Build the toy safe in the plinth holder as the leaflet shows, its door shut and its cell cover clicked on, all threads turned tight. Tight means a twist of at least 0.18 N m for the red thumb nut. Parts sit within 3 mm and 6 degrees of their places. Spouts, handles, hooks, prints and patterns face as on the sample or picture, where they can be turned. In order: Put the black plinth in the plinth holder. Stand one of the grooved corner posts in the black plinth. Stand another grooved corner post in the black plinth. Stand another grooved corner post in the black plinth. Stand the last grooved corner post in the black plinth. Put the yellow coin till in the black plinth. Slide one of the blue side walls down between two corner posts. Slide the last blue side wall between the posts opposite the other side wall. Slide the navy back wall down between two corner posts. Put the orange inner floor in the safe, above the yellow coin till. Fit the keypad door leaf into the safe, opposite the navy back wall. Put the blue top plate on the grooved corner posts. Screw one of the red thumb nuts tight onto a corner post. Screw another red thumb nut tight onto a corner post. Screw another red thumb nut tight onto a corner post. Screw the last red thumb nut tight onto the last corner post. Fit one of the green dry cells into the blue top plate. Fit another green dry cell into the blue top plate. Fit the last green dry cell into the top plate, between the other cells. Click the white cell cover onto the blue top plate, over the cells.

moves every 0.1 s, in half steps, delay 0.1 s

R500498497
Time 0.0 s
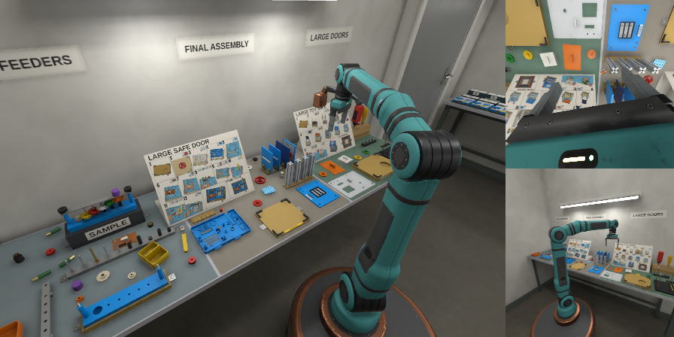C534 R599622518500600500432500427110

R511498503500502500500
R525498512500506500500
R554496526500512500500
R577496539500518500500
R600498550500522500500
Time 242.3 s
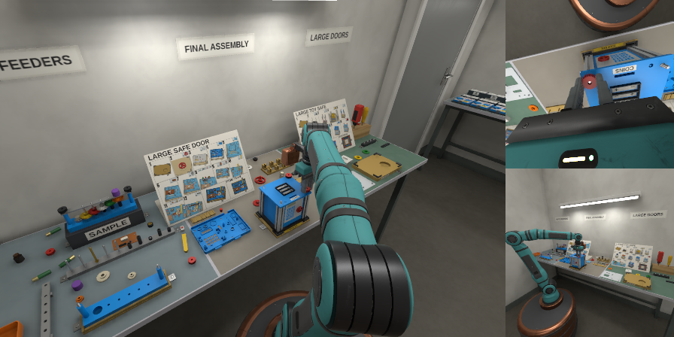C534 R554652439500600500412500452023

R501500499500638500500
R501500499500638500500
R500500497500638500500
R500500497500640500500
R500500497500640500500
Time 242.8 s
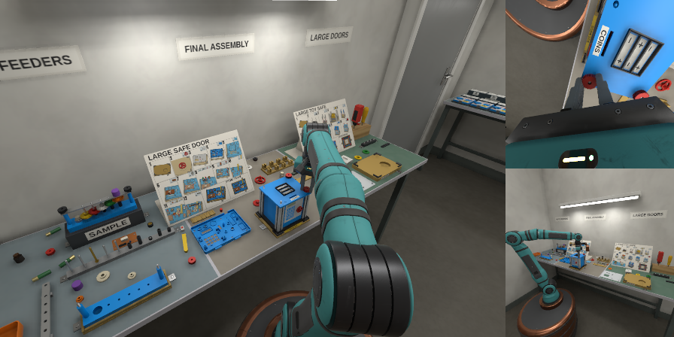C534 R554652439500600500420500559023

R500500497500640500500
R501500499500638500500
R500500500500638500500
R500500500500638500500
R500500500500640500500
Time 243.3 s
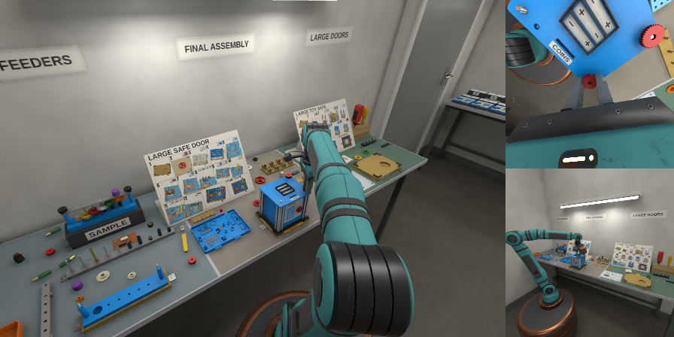C534 R554652439500600500510500600023

R500500500500640500500
R500500500500640500500
R500500500500632500500
R500500500500594500500
hold
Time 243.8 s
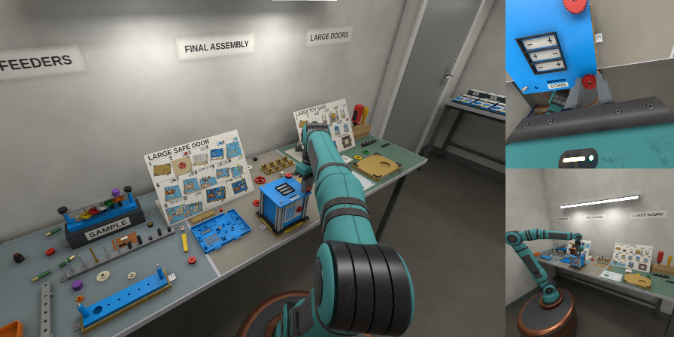C534 R554652439500600500587500550023

hold
hold
hold
hold
R501500499501502501510
R501500499501502501508
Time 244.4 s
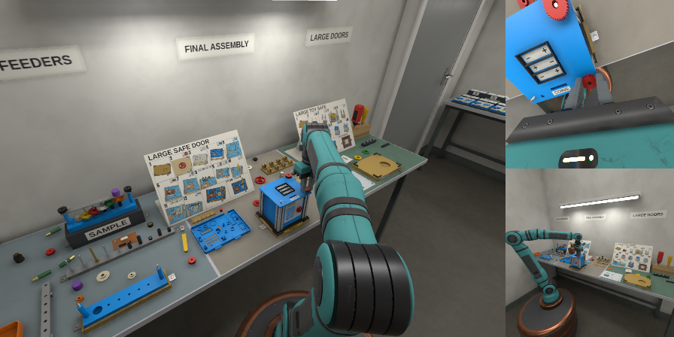C534 R554652439500600499590500543027

R501498499
hold
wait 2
R501480499
R496460496500498500505
R468448481500486500500
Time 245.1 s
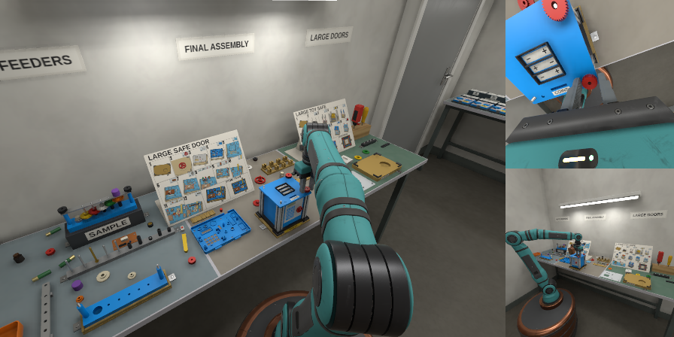C534 R554652439500600500590500543031

R434448467500474500500
R406458452500462500500
R390470445500456500500
R383482441500452500500
R382488440499452501500
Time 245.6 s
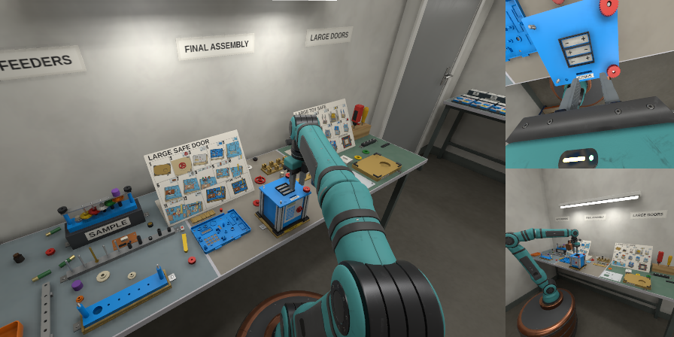C534 R537642431501600500579499562036

R383492441499452501500
R385494442500452503500
R385496442500452503500
R385496442500454503500
R385498442499454501500
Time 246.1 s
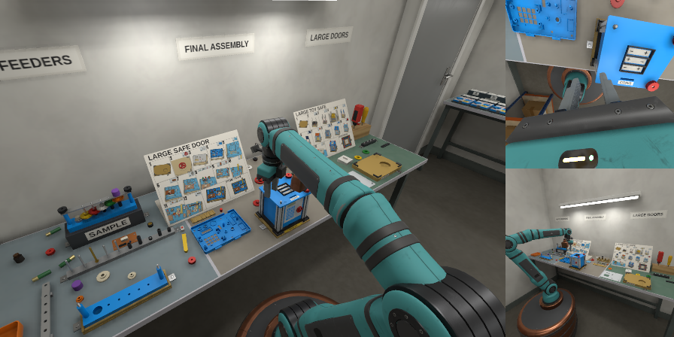C534 R515641420501600500556499583036

R383500444499454501500
R383504444497452503500
R382508442497452503500
R380516441497450503500
R377524441500450503500
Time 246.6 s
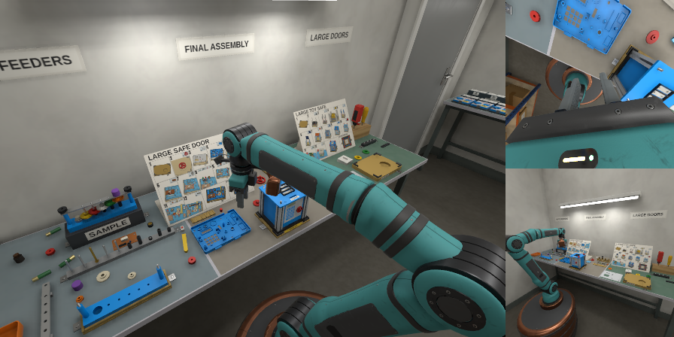C534 R488641406501600500521500598036

R379536440500452503500
R380546441499454501500
R389562444499456501500
R396578448499458501500
R410594454499462501500
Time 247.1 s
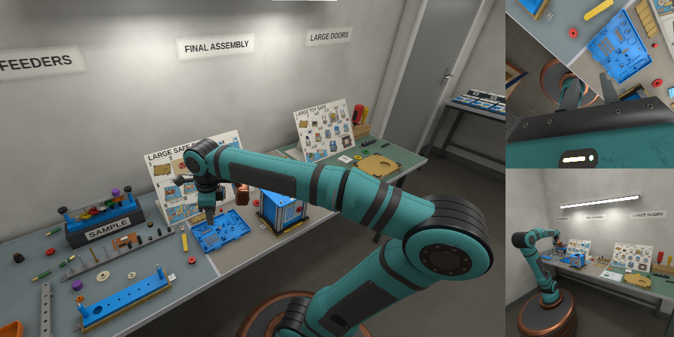C534 R464651394501600500487500599036

R425608461499468501500
R444620471499478501500
R463624480500486503500
R479612487499492501500
R492588494
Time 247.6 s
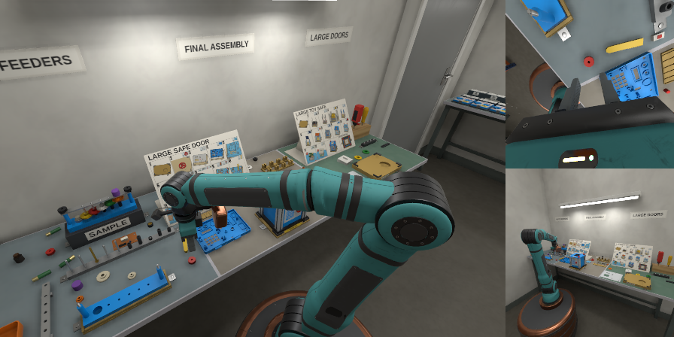C534 R450674387500600500469500595036

R497556497
R501526499
hold
hold
hold
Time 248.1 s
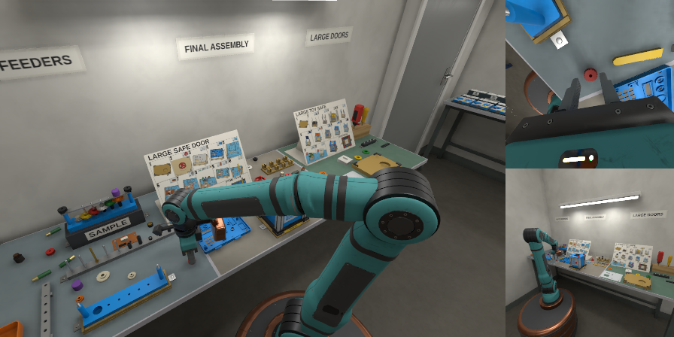C534 R449684387500600500467501595036

R500514500
R499530501
R499538501
R500534500
R501520499501500501500
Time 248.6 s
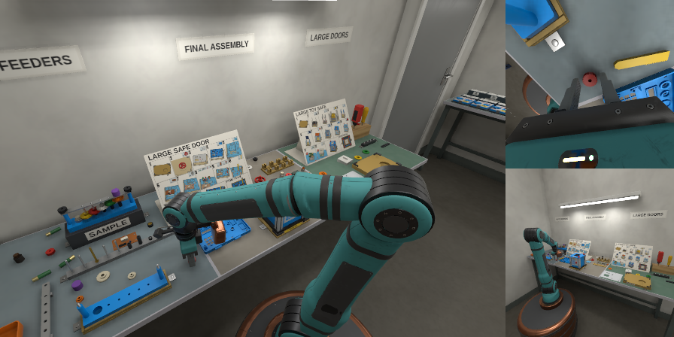C534 R449689387500600499468501595036

hold
hold
hold
R503498500500500500464
hold
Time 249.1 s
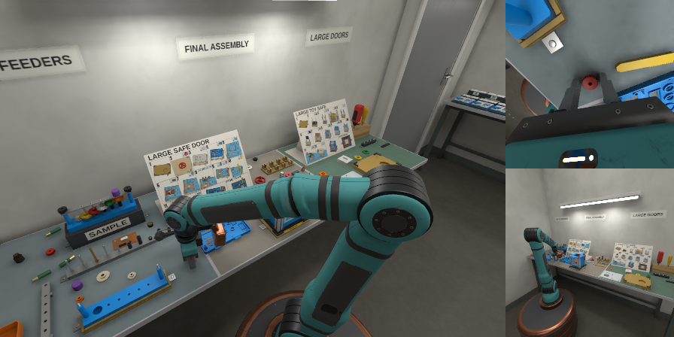C534 R449691387500600500468500595036

hold
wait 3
R501480499
R501460499
R503432500500498500500
R504410501
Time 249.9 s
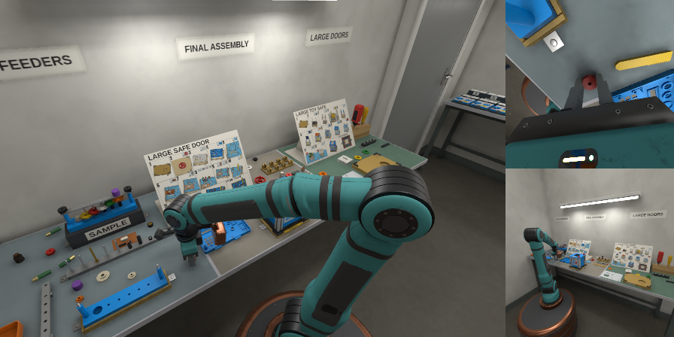C534 R449687387500600500468500595024

R513390504500494500500
R523374509500488500500
R539370514500480500500
R554374520500472500500
R569386527500464500500
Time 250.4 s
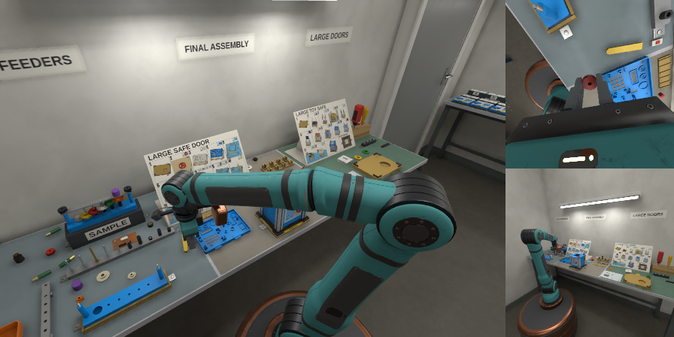C534 R453663389500600500460500591024

R580402533500458500500
R589424536501454499500
R590442538501452499500
R592460536501452499500
R593472538501452499500
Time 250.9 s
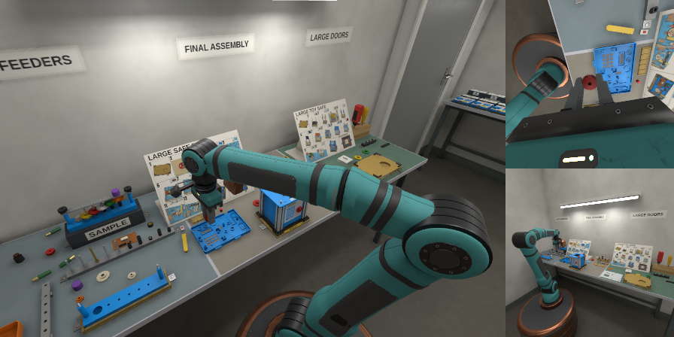C534 R470645396500600499433500574024

R593482538501452499500
R593488538501452499500
R592494539501452499500
R593498538501452499500
R593502538501450499500
